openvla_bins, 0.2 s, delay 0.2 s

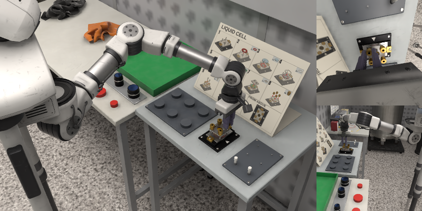R 254 66 1351, 4 76 65, -72 47 -51, 16. Base. Camera 1006, -4 -76 -64

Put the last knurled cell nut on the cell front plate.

128 128 128 128 128 128 0 128 128 128
